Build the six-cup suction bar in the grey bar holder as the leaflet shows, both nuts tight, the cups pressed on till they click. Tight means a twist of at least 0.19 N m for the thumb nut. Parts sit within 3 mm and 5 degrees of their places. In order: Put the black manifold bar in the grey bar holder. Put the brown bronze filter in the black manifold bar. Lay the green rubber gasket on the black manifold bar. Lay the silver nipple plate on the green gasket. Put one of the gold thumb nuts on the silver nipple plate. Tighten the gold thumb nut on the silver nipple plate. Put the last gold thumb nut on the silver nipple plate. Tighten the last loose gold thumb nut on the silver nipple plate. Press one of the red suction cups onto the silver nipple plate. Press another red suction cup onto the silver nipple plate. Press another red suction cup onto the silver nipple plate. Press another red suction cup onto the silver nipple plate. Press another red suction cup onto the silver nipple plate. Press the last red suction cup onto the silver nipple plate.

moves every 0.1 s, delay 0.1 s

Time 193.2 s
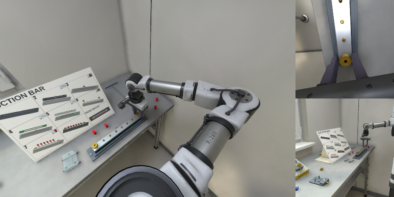C546 R485639349500600500409500542031e564568306 E491546

R499500500500444500500
R500500500500444500500e500508501
R500500500500447500469
R500500500500465500500
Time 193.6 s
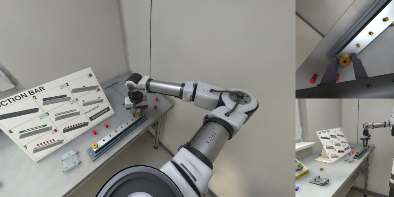C546 R485639349500600500407500462031e565571306 E491546

R500500500500485500500
hold
hold
hold
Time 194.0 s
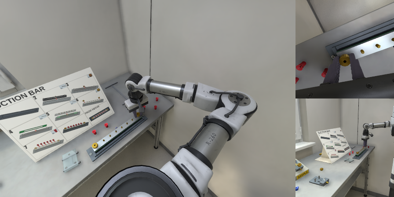C546 R485639349500600500418500442023e565571306 E491546

hold
hold
R500500499500523500500
R500500499500546500500
R500500500500556500500
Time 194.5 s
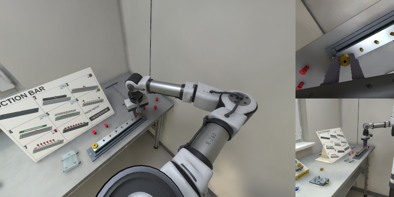C546 R485639349500600500404500471022e565570306 E491546

R500500500500557500500
R500500500500557500500
R501500500500557500500
R501500500500557500500
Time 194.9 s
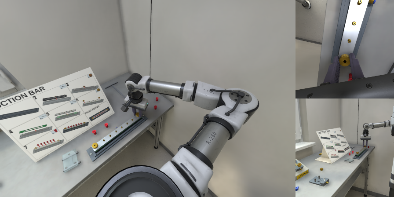C546 R485639349500600500420499560022e564568306 E491546

R501500500499557499500
R501500499499557499500e500498500
R502500499500557499500
R502500499500557499500
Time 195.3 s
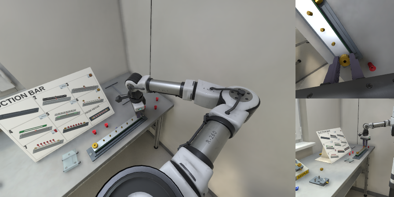C546 R484638349500600501481499598022e564567306 E491546

R502500499499557499500
R502501499499557499500
R502501498499556499500
R502500498499556499500
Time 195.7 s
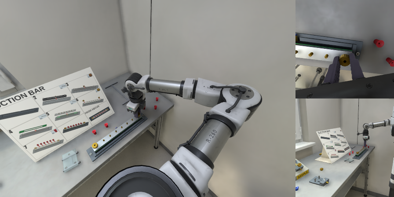C546 R484639350499600501559500581022e564564306 E491546

R502500498499557499500
R502500497499557499500
R501500497499557499500e499495500
R501501497499557499500
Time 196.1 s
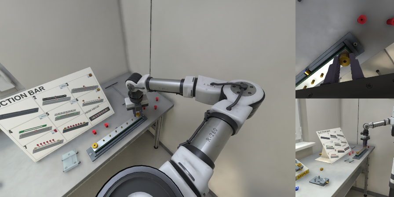C546 R485639350499600501600501500022e563561306 E491546

R501501497499557499500
R501501497499557500500
R500500497499557500500
R500500497498557499500
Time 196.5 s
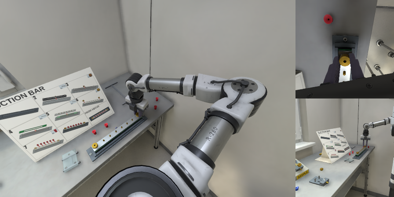C546 R485639349499600501574501433022e562557306 E491546

R500501498498556499515
R500500498499556500509
R500500498500553500500e498493499
R500500498499535500500
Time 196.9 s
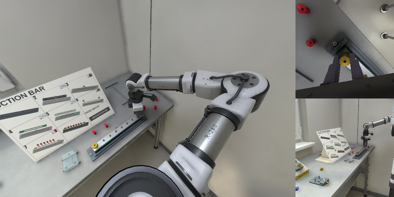C546 R485639349500600501503501400022e561553306 E491546

R499500498499511500500
R500500500500481500500
R500500500500457500500
R500500500500445500500
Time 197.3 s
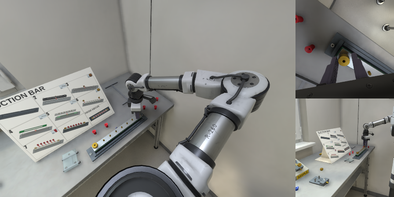C546 R485639349500600500522500402031e561554306 E491546

R500500500500443500500
R500500500500443500500
R500501500500443500500
R500501500500443500500
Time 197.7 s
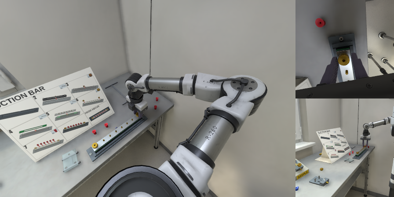C546 R485639349500600500587500451031e562558306 E491546

R500500500500443500500
R500500500500444501500
R500500501500444501500
R500500500500443500500
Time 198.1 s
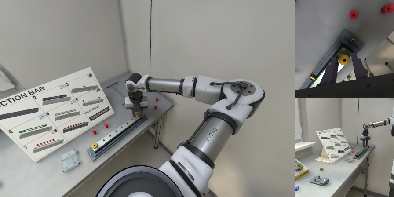C546 R485639349500600500595500531031e563561306 E491546

R500500500500443500500
R500500500500443500500
R500500500500443500500
R500500500500443500500e501510501
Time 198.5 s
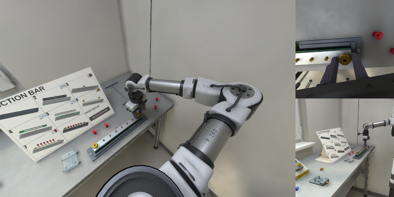C546 R485639349500600500531500595031e563564306 E491546

R500500500500443501500
R500500500500444501500
R500500500500444500500
R499500500500443500500
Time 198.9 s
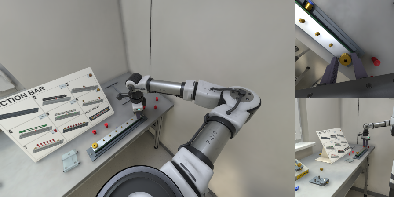C546 R485639349500600500461500592031e564567306 E491546

R500500500500443500500
R500500500500443500500
R500500500500443500500
R500500500500443500500
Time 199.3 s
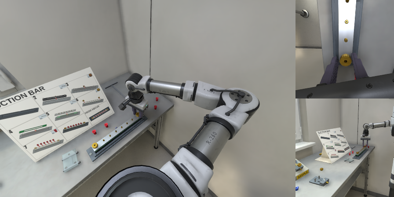C546 R485639349500600500405500532031e564569306 E491546

R500500500500444500500
R500500500500444500500
R500500500499447500469
R500500500499465500500
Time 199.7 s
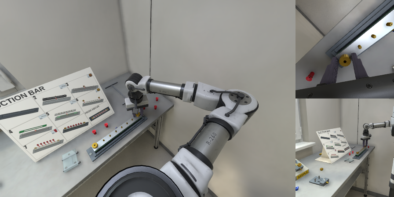C546 R485639349500600500411500454031e565570306 E491546

R500500500500485500500
R500500500
hold
hold
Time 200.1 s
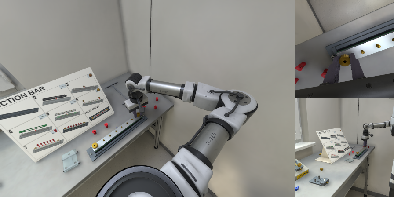C546 R485639349500600500418500443023e565570306 E491546

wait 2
R500500500500523500500
R500500500500546500500e500500500
R500500500500556500500
R500500500500556500500
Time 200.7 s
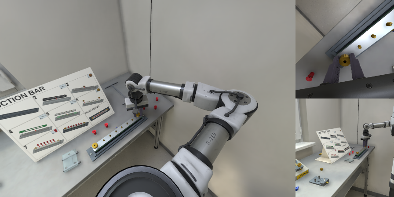C546 R485639349500600500400500492023e565570306 E491546

R500500500500557500500
R501500500500557499500
R501500500500557499500
R501500500500557499500
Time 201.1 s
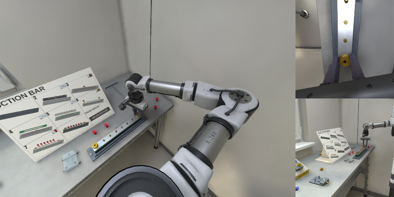C546 R485639349500600500427500568023e564568307 E491546

R501500499500557500500
R502500499500557500500e500498499
R502500499499557499500
R501500499499557499500
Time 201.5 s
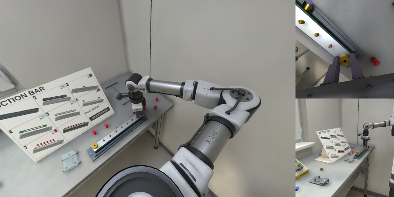C546 R485639349500600501501499600023e564566306 E491546

R501500499499557499500
R501500498500557500500
R501500498500557499500
R501500498499556499500
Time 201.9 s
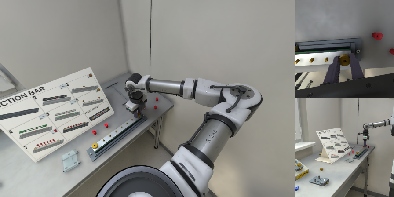C546 R485639349499600501575500566022e564563306 E491546

R501500498499556499500e497494501
R501500498499557499500
R501500498499557499500
R501500498499557499500
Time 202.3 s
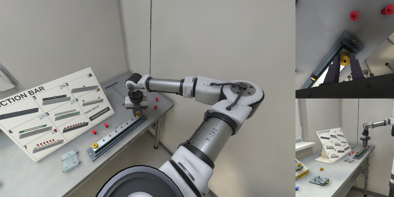C546 R485639349500600500599500490022e563560306 E491546

R501500498499557499500
R501500498499557499500e498494500
R501500498499557499500
R501500498499557499514
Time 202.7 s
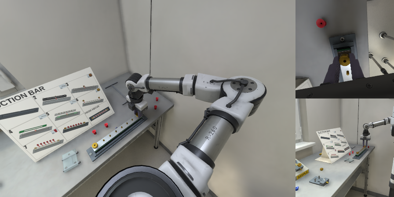C546 R485639349500600500559501419022e562557306 E491546

R500500498499557500509
R500500498499553500500
R500500498499534499500
R501500499499511499500
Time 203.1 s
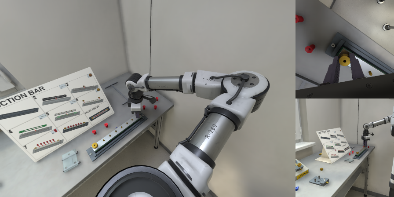C546 R485639349500600500493500400031e560553306 E491546

R500500500500481500500
R500500500500457500500
R500500500500445500500e504513501
R500500500500443500500
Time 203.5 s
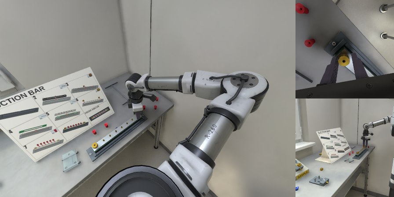C546 R485639349500600500541500409031e561556306 E491546

R500500500500443501500
R500500500500443500500
R500500500500443500500
R500500500500443500500
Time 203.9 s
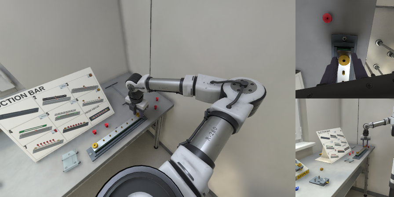C546 R485639349500600500595500470031e562560306 E491546

R500500500500443500500
R500500500500443500500
R500500500500443500500
R500501500500444501500
